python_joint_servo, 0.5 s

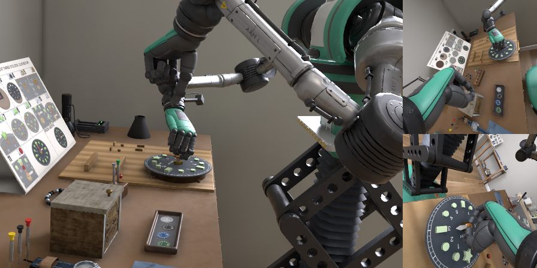R joints 37 48 -51 103 92 -75 -91, 384 -117 830, 16 13 -98, -56 83 2, 2, tips 18 34 107, 18 57 109, 7 45 63, -10 43 56, -22 42 50. L joints 26 58 -1 124 87 -89 -15, 402 234 1062, -1 0 -100, -57 82 0, 0, tips 14 -41 123, 18 -52 126, 6 -44 68, -10 -42 60, -21 -40 54. Torso joints 291. Base. Camera 386 1011 1206, -5 -97 -26, -99 3 10
right.servo_j([0.654, 0.838, -0.891, 1.792, 1.608, -1.303, -1.589])
right.gripper.move(0.002)
right.move_thumb(0.018, 0.034, 0.107)
right.move_index(0.018, 0.057, 0.109)
right.move_middle(0.007, 0.045, 0.063)
right.move_ring(-0.010, 0.043, 0.056)
right.move_little(-0.022, 0.042, 0.050)
left.servo_j([0.456, 1.009, -0.026, 2.168, 1.512, -1.557, -0.269])
left.gripper.move(0.000)
left.move_thumb(0.014, -0.041, 0.123)
left.move_index(0.018, -0.052, 0.126)
left.move_middle(0.006, -0.044, 0.068)
left.move_ring(-0.010, -0.042, 0.060)
left.move_little(-0.021, -0.040, 0.054)
torso.move(0.291)
base.move(0.000, 0.000, 0.000)

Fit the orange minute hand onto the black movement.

right.servo_j([0.656, 0.840, -0.888, 1.795, 1.611, -1.305, -1.584])
right.gripper.move(0.005)
right.move_thumb(0.018, 0.032, 0.107)
right.move_index(0.018, 0.059, 0.109)
right.move_ring(-0.010, 0.044, 0.055)
left.servo_j([0.454, 1.009, -0.026, 2.167, 1.511, -1.556, -0.270])
left.move_thumb(0.015, -0.043, 0.122)
left.move_index(0.019, -0.049, 0.125)
